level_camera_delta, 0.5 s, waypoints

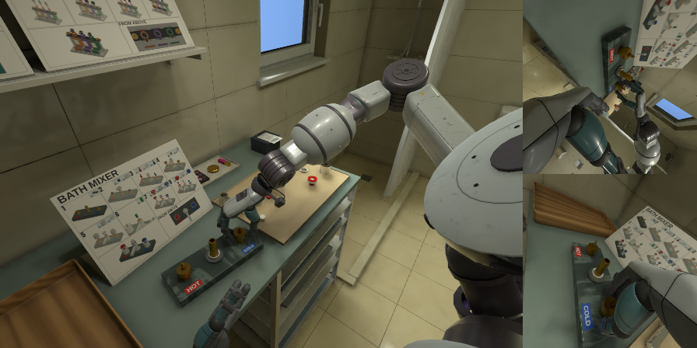R -75 633 604, 1 100 1, -100 1 -6, 43, tips 21 26 154, 34 90 155, 9 90 154. L -60 532 333, 51 -52 68, 4 -78 -63, 119, tips 21 14 152, 30 -130 154, 6 -130 154. Base. Camera 1504, -1 56 83, 100 1 0

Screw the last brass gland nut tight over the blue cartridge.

R501500503499427501501t500500500i500501500m500500500 L500500501t500500500 B500500500
